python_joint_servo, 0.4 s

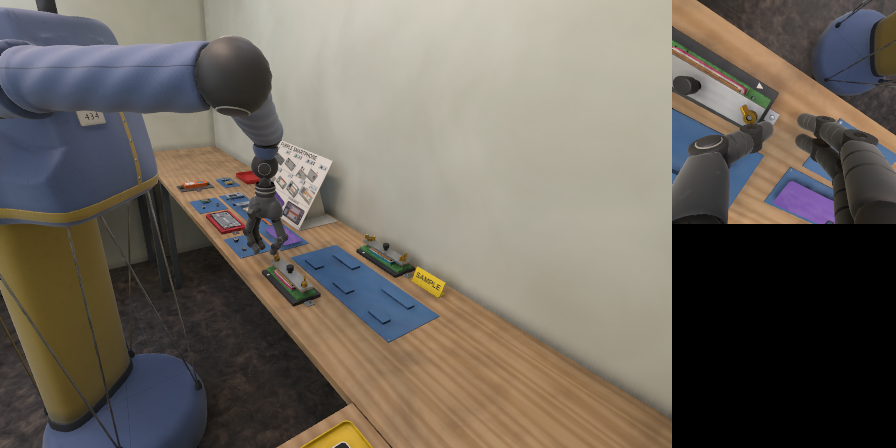R joints 96 7 -112 116 -69 -3 33, 538 111 871, -1 -1 -100, -96 28 1, 29, tips 0 -25 176, 15 27 178, -15 27 178. Torso joints 740. Base. Camera 906 -870 1422, -14 90 -41, 98 17 5
arm.servo_j([1.677, 0.121, -1.957, 2.022, -1.199, -0.055, 0.582])
arm.gripper.move(0.029)
arm.move_thumb(0.000, -0.025, 0.176)
arm.move_index(0.015, 0.027, 0.178)
arm.move_middle(-0.015, 0.027, 0.178)
torso.move(0.740)
base.move(0.000, 0.000, 0.000)

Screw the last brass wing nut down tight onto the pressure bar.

arm.servo_j([1.686, 0.139, -1.972, 1.967, -1.182, -0.030, 0.452])
arm.gripper.move(0.032)
arm.move_thumb(0.000, -0.028, 0.176)
torso.move(0.741)
